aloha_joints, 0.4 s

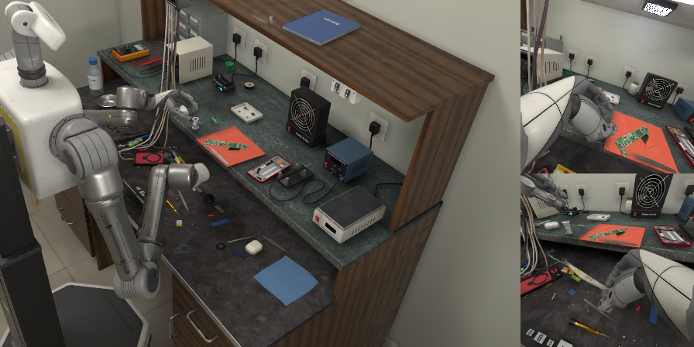R joints -1 23 -34 132 14 -68 58, 471 -79 132, 0 57 -82, 100 0 0, 0, tips 18 40 122, 19 61 124, 7 48 68, -12 47 60. L joints 21 33 -47 127 -16 -66 114, 596 76 273, 50 -64 -58, -85 -49 -19, 26, tips 15 -30 134, 25 -72 135, 7 -72 135, -11 -72 131. Torso joints 772. Base. Camera -344 -1241 1341, 55 55 -63, 75 -65 9
[0.360, 0.579, -0.825, 2.220, -0.275, -1.160, 1.982, 0.25, 0.015, -0.030, 0.134, 0.025, -0.072, 0.135, 0.007, -0.072, 0.135, -0.011, -0.072, 0.131, -0.009, 0.409, -0.589, 2.309, 0.243, -1.183, 1.011, 0.00, 0.018, 0.040, 0.122, 0.019, 0.061, 0.124, 0.007, 0.048, 0.068, -0.012, 0.047, 0.060, 0.772, 0.000, 0.000, 0.000]

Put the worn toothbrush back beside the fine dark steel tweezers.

[0.747, 0.866, -0.906, 2.323, 0.403, -1.318, 1.574, 0.25, 0.015, -0.030, 0.134, 0.025, -0.072, 0.135, 0.007, -0.072, 0.135, -0.011, -0.072, 0.132, 0.077, 0.411, -0.787, 2.248, -0.085, -1.482, 0.955, 0.00, 0.019, 0.051, 0.119, 0.020, 0.051, 0.119, 0.007, 0.048, 0.068, -0.012, 0.047, 0.060, 0.772, 0.000, 0.000, 0.000]
